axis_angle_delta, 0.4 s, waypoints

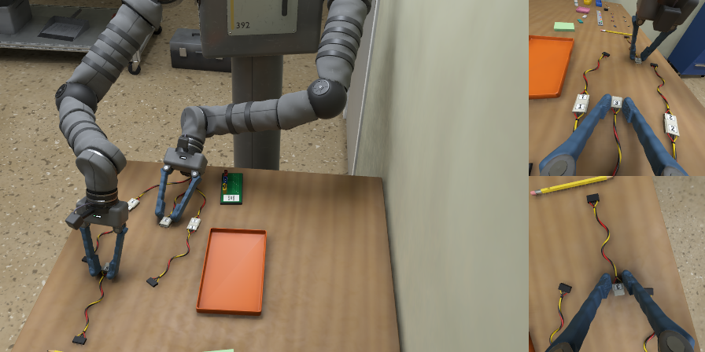R 600 -408 17, 29 -10 -95, -33 -94 0, 22. L 437 -270 19, 77 -36 -53, -42 -91 0, 23. Camera 1490 -184 971, -77 11 -63, 13 99 1

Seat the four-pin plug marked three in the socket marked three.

right position: -0.6 0.5 1.7; rotation: -0.77 0.64 0.07 0.4; gripper: 1.2
left position: 0.0 0.0 0.0; rotation: 0.66 -0.05 0.75 0.4; gripper: 1.3
